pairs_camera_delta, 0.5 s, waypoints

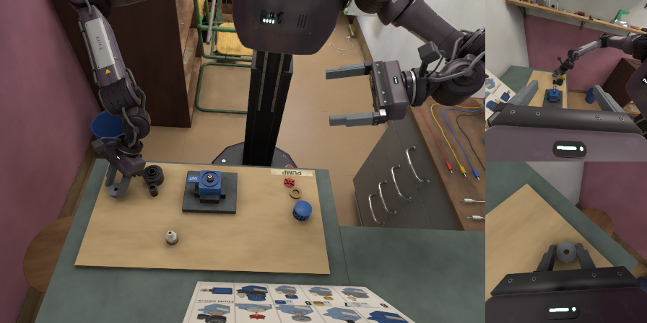R -360 73 844, -43 82 38, -76 -55 34, 41. L 178 -128 586, -97 5 25, 8 -86 50, 110. Base. Camera 783, 6 -58 -81

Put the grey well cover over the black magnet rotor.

R: position x=+7 y=-14 z=-20 rotation rx=+0.2 ry=-1.1 rz=-1.6 grip=-7 | L: position x=+0 y=+0 z=+0 | base forward=+0 left=+0 turn_left=+0.0
